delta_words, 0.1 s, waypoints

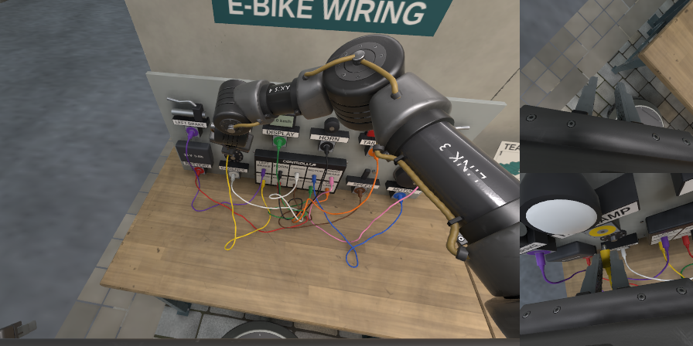R -90 522 530, -13 80 59, 95 26 -15, 13. L -550 650 51, -17 90 39, 92 0 39, 28. Base. Head 0 52. Camera 1594, 0 78 62, 100 0 0

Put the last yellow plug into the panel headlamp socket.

R right 2 down 1 away 10 tipaway 1 close 13 L up 1 near 1 tipaway 1 tipright 1 B500500500 E500501
